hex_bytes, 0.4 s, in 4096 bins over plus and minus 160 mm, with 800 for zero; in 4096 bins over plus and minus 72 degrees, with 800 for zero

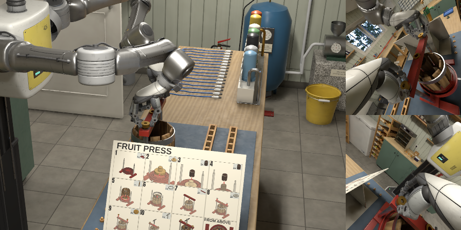R -70 821 1578, 0 100 -1, -100 0 2, 21, tips 16 32 134, 26 69 136, 6 69 135, -11 44 63. L -27 823 1819, 13 99 1, -56 7 82, 19, tips 16 -34 134, 27 -70 135, 6 -68 134, -11 -44 64. Base. Camera 1110, 1 45 89, 100 -2 0

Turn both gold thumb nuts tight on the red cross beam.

8057FC7F67FB7FF913F0B7FF7CC81980782280B80381C8097FF8197DF7F87FA7FC803809AECF518008008008008008008008008008007EC7EA800800800
